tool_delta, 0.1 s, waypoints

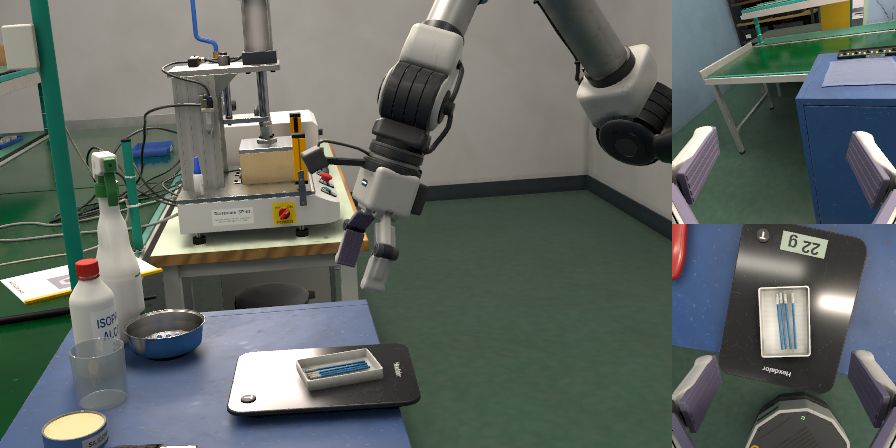R 6 317 959, -35 93 -10, -27 1 96, 96. L 453 271 517, -92 9 -39, -37 22 90, 96. Camera 454, -2 25 97, 100 6 0

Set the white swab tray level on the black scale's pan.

R497500486500499500500 L499500501500500500500
